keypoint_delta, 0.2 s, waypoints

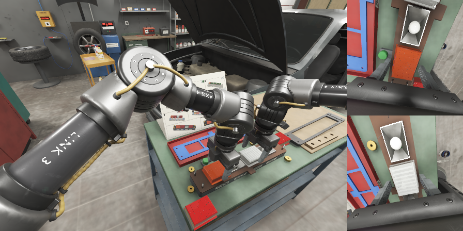R 330 482 404, 0 100 0, 41 0 -91, 74. L 166 483 329, 0 100 0, 41 0 -91, 74. Base. Camera 556, 0 59 81, 100 0 0

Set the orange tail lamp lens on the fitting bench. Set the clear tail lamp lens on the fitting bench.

R500512499500499501500500501 L500511499501501501501501501 B500500500
